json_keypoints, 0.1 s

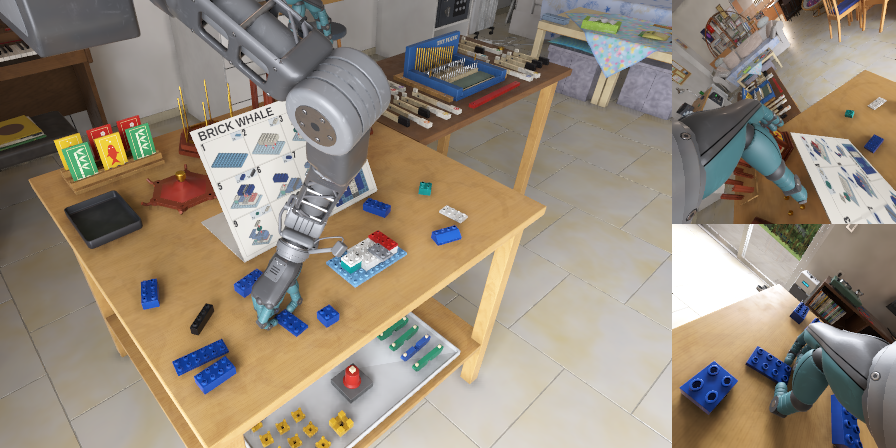R 116 -378 -5, 0 0 -100, -99 -15 0, 19, tips 16 19 106, 18 63 107, 6 43 74, -10 40 66. L 457 -51 378, 0 0 -100, -100 0 0, 96, tips 15 12 123, 21 -106 124, 4 -106 125, -13 -107 122. Base. Camera -215 -932 747, 51 59 -62, 76 -65 0
{"right": {"points": [116.4, -377.6, 115.3, 135.4, -375.3, -4.7, 96.6, -381.0, -4.6], "thumb": [16.4, 19.1, 106.1], "index": [17.9, 63.4, 107.3], "middle": [6.1, 43.4, 74.0], "ring": [-10.1, 40.2, 66.0]}, "left": {"points": [456.8, -51.1, 497.9, 398.7, -51.1, 377.9, 514.7, -51.0, 377.9], "thumb": [15.1, 12.0, 123.1], "index": [21.1, -105.7, 124.2], "middle": [4.0, -106.3, 125.3], "ring": [-12.5, -106.8, 121.6]}, "base": [0.0, 0.0, 0.000]}

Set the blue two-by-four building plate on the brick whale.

{"right": {"points": [117.9, -377.2, 113.5, 135.4, -375.0, -6.5, 100.5, -380.2, -6.5], "thumb": [16.4, 23.1, 106.1], "index": [17.9, 61.4, 106.3], "middle": [6.1, 43.4, 71.0], "ring": [-10.0, 40.2, 63.0]}, "left": {"points": [457.1, -50.8, 497.8, 399.0, -50.8, 377.8, 515.0, -50.8, 377.8]}, "base": [0.1, 0.0, 0.000]}
